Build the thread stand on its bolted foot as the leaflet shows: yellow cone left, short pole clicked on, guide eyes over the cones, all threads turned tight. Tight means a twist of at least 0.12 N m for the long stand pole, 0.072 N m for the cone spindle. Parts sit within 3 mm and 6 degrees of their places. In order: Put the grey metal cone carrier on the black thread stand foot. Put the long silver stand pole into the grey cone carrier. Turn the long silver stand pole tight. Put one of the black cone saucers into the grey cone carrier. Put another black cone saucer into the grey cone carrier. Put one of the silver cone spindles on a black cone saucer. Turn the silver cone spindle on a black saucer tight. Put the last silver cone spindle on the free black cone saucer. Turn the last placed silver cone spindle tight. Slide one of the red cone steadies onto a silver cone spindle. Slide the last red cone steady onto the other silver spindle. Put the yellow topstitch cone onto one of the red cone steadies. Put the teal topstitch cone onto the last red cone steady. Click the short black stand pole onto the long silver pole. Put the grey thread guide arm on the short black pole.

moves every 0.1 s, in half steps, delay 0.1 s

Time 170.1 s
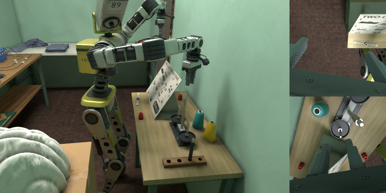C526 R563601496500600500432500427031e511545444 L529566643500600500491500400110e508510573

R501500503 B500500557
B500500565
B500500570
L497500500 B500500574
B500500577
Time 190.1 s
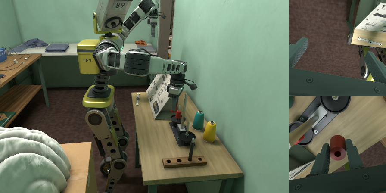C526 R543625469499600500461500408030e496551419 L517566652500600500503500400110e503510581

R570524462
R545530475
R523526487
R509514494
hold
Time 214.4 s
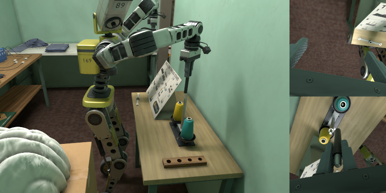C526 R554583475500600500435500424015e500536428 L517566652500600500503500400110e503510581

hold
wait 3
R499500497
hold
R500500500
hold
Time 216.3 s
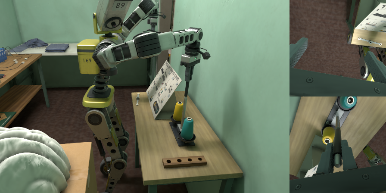C526 R556591481500600500435500424015e505538431 L517566652500600500503500400110e503510581

R500512500
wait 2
R500508500
R500512500
R500516500
R501520498
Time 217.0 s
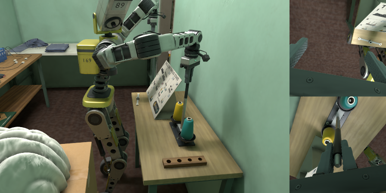C526 R556593481500600500435500424015e505539431 L516566652500600500503500400110e503510581

R501522498
R501522498
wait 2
R501516498
R501508498
R501502498
R501498498
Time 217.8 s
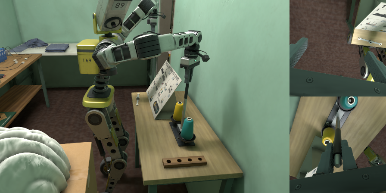C526 R556593481500600500435500424015e505539430 L516566652500600500503500400110e503511581

R501496498
R501494498
hold
hold
R501494498500500500519
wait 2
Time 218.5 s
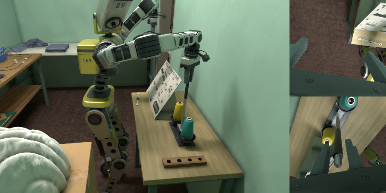C526 R557593481500600500435500424035e505539430 L517566652500600500503500400110e503510581

hold
R500494500
R500482500
R499464502
R501444503e495472511
R498436506
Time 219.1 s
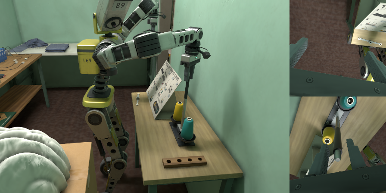C526 R556588481500600500435500424034e504538431 L517566652500600500503500400110e503510581

R493446514
R493466533
R490488558
R492514567
R500544555
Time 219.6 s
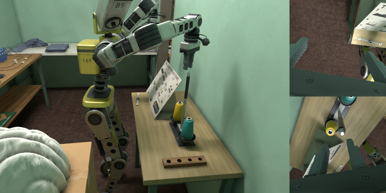C526 R555577488500600500435500424034e506531436 L517566652500600500503500400110e503510581

R504554534
R505544515
R501524506
R499510502
hold
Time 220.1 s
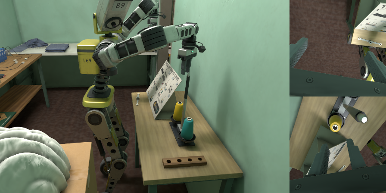C526 R555587497500600500435500424034e510534440 L517566652500600500503500400110e503510581

R501500498
hold
B500500505
B500500518
R501500503 L499500502 B500500536
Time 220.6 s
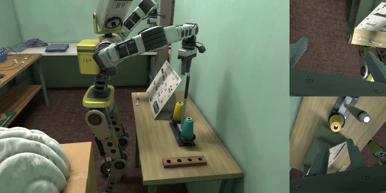C526 R556587498500600500436500423034e511534441 L515566653500600500504500400110e503510582

B500500550
B500500558
L499500502 B500500559
R500500500 B500500553
B500500540
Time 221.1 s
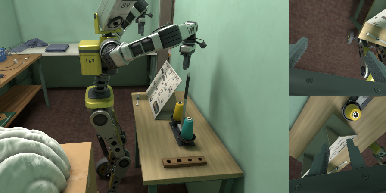C526 R561587522500600500452500412034e527534455 L490566666500600500523500403110e493510592

B500500522
R500500497 L502500496
L503500497
R500500497
L500500500
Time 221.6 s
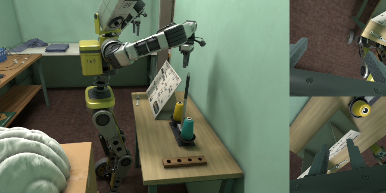C526 R561587528500600500457500410034e533534462 L483566668500600500529500404110e488510596

hold
hold
hold
R494506505500496500500
R485512510500490500500
R473524521500480500500
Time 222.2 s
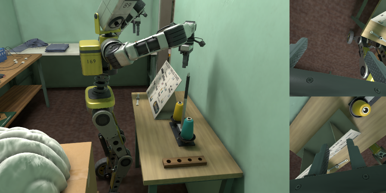C526 R560588529500600500459500409034e533534462 L483566668500600500529500404110e489511596

R464534529500472500500
R458542534500466500500
R457546536500464500514
R454548535500464500500
R454548535500464500500
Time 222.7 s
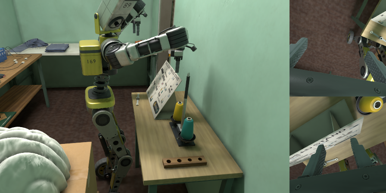C526 R550599537500600500487500401048e535537466 L483566668500600500529500404110e489511596

R454548535501464501500
R455548534501464501500
R455548534500464500500
R457548536500464500500
R454548535500464500500
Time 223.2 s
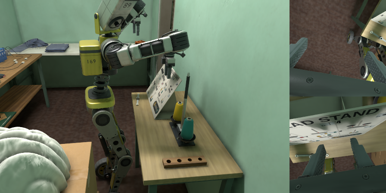C526 R537612547500600500522500402048e539542475 L483566668500600500529500404110e489511596

R455548534500464500500
R455548534500464500500e506518549
R455548534501464499500e504518550
R455548537503462500500e503524551
R455548537501464501500
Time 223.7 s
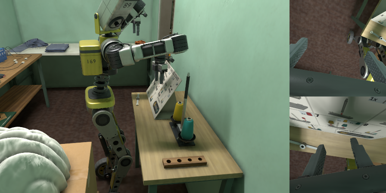C526 R525625557500600500554500416048e541548489 L483566668500600500529500404110e489510596

R457548536500464500500
R457548536500464500500
R455548534500464500500
R455548534500464500500
R457548536501464501500
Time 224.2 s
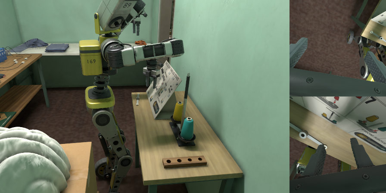C526 R512639567500600499580500440048e540556504 L483566668500600500529500404110e489510596

R457548536503464500500
R457548536501464499500
R455548537500464500500
R457548536500464500500
R458548534500464500500
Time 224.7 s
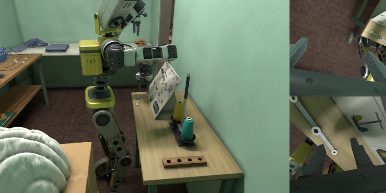C526 R500652576500600499596500471048e535566519 L483566668500600500529500404110e489510596

R461548532501466501500
R466544528503470500500e476554524
R475534520501478499500e481550514
R484522512500488500500e488534505
R494510505500494500500
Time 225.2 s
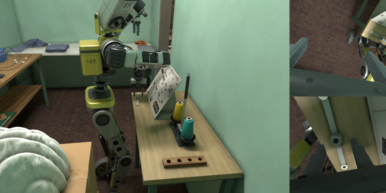C526 R491664584500600500600500497048e528578528 L483566668500600500529500404110e489510596

hold
hold
R500514500e498522494
R501528501e493540493
R500532500e492538494
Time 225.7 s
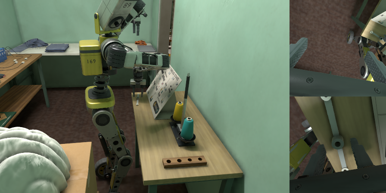C526 R491667584500600500600500499048e527582528 L483566668500600500529500404110e489510596

R500528500e493532493
R500518500e495522494
hold
hold
hold
R500500500500500500460
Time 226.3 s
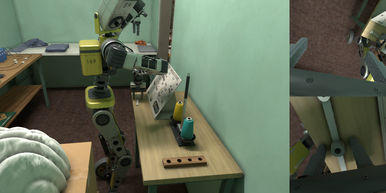C526 R491671584500600500600500499048e525589527 L483566668500600500529500404110e489510596

R500500500500500500460
R500500500500500500460
R500500500500500500478
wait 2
R500492500
R500478500
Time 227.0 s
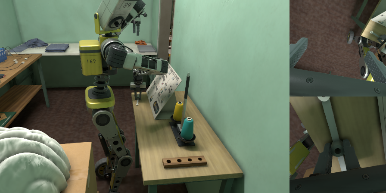C526 R491671584500600500600500499022e525589527 L483566668500600500529500404110e489510596

R502454496
R505426490
R511408482
R519402473
R522402462
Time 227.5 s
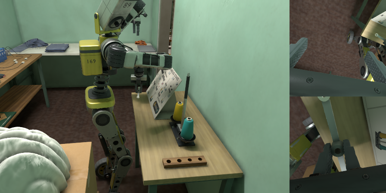C526 R493653581500600500600500499022e530580524 L483566668500600500529500404110e489510596

R527404455
R532408448500498500500
R535412443500496500500
R536418438497496500500
R538420434497496500500
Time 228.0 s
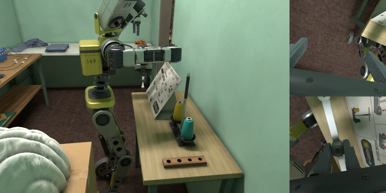C526 R501628568500600501600500501022e539565509 L483566668500600500529500404110e489510596

R538424431
R541426429499496501500
R543430428
R543432425499496501500
R543436422
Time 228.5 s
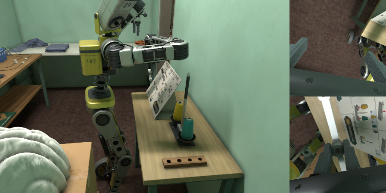C526 R512607549500600501600500504022e542554485 L483566668500600500529500404110e489510596

R545438421500496500500
R546440419
R546442416497496500500
R548446415497496500500
R548450415e457492415
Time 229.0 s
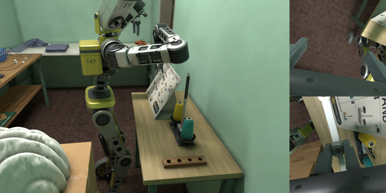C526 R524590526500600500600500508022e537549459 L483566668500600500529500404110e489510596

R548452412499498501500
R547456411499496501500e451498426
R548460409500496500500e449500433
R548464407500496500500e451506442
R547472408e456514451
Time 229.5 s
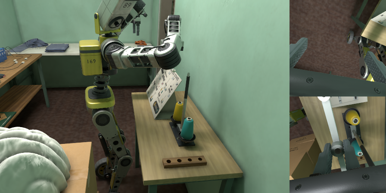C526 R537578502500600501599500510022e524549437 L483566668500600500529500404110e489510596

R547482411497498500500e461516459
R539490426
R527498449
R516504473
hold
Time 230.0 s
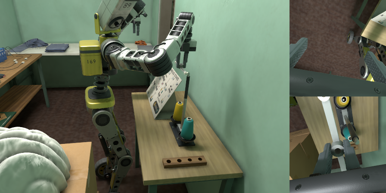C526 R547575483500600500599500512022e514552428 L483566668500600500529500404110e489511596

hold
hold
hold
R511500498
R524502497
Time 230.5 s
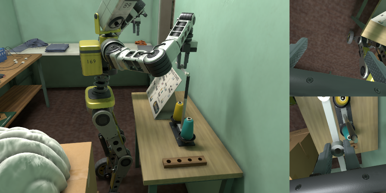C526 R547575482500600500599500512022e514553427 L483566668500600500529500404110e489511596

R537504497500498500500
R544506496
R533510498
R516514500
R504516499
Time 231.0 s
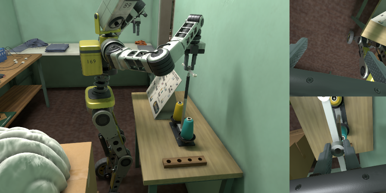C526 R556577481499600500599501513022e517553429 L483566668500600500529500404110e489511596

R500518500
R500522500
R500522500
R500520500
R500518500
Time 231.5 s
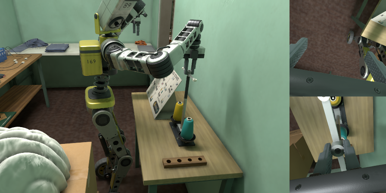C526 R556583481500600500599500513022e516555428 L483566668500600500529500404110e489511596

R500510500
R500504500
hold
hold
R500502500500500500520
hold
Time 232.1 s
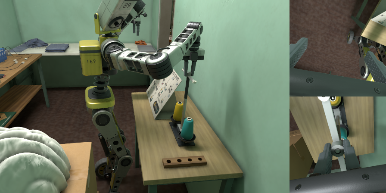C526 R556584481500600500599500513027e516556428 L483566668500600500529500404110e489511596

hold
hold
R500492500
R500480500
R503470497e501482504
R506466492e499482501
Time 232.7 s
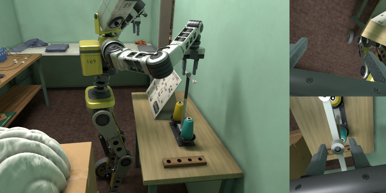C526 R556582481500600500599500513042e516555428 L483566668500600500529500404110e489511596

R516468473e496490498
R532476448e492496494
R544482426e486492491
R552486417500500500500e488490492
R555488414e492488497
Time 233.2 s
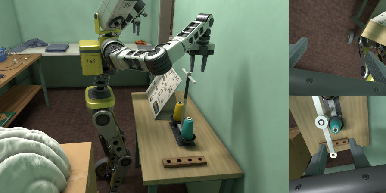C526 R564575468500600500599500513042e514552428 L483566668500600500529500404110e489510596

R558490414e501488504
R560492414e511488512
R562496413e519486518
R562498419
R558502424
